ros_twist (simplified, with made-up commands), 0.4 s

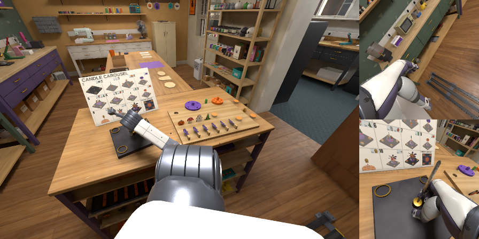R 411 -624 46, 37 -5 -93, -9 -100 2, 22, tips 15 21 124, 15 72 125, 6 44 69, -10 41 62, -22 40 56. L 554 313 248, 0 0 -100, -100 0 0, 96, tips 15 12 123, 21 -106 124, 4 -106 125, -13 -107 122, -28 -104 102. Base. Head -81 37. Camera 64 -86 576, 13 -78 -61, -99 -16 0

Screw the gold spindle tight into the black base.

right_twist: {linear: {x: 0.002, y: 0.000, z: 0.000}, angular: {x: 0.02, y: 0.01, z: 1.93}}
right_gripper: {position: 0.022}
right_thumb: {thumb_x: 0.000, thumb_y: 0.000, thumb_z: 0.000}
right_index: {index_x: 0.000, index_y: 0.000, index_z: 0.000}
right_middle: {middle_x: 0.000, middle_y: -0.002, middle_z: 0.008}
right_ring: {ring_x: 0.000, ring_y: 0.000, ring_z: 0.003}
right_little: {little_x: 0.000, little_y: 0.000, little_z: 0.003}
left_twist: {linear: {x: 0.000, y: 0.000, z: 0.000}, angular: {x: 0.00, y: 0.00, z: 0.00}}
left_gripper: {position: 0.096}
left_thumb: {thumb_x: 0.000, thumb_y: 0.000, thumb_z: 0.000}
left_index: {index_x: 0.000, index_y: 0.000, index_z: 0.000}
left_middle: {middle_x: 0.000, middle_y: 0.000, middle_z: 0.000}
left_ring: {ring_x: 0.000, ring_y: 0.000, ring_z: 0.000}
left_little: {little_x: 0.000, little_y: 0.000, little_z: 0.000}
cmd_vel: {linear: {x: 0.000, y: 0.000}, angular: {z: 0.000}}
head: {pan: 0.00, tilt: 0.00}
